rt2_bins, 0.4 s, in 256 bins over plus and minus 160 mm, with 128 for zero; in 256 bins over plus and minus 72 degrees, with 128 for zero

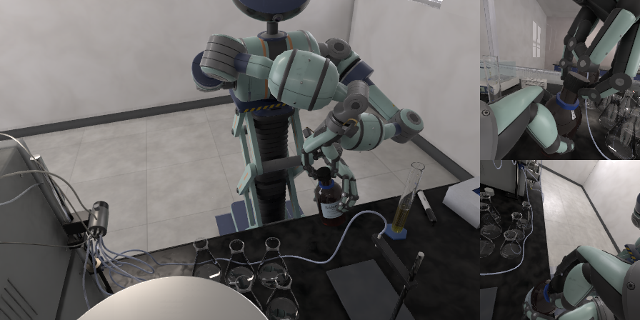R 527 -20 1051, 16 21 -97, -59 -77 -26, 28, tips 15 21 124, 24 64 125, 6 65 125, -10 43 56. L 540 1 955, 45 -52 -73, -87 -44 -22, 61, tips 17 -11 125, 20 -86 127, 3 -87 126, -13 -87 122. Camera 1117 -346 1594, -79 15 -60, 23 97 -6

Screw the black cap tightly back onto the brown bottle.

0 129 128 126 122 122 135 220 128 128 128 128 128 128 128 128 128 128 128 128 128 128 128 128 128 128 132 127 128 128 128 128 128 128 128 128 128 128 128
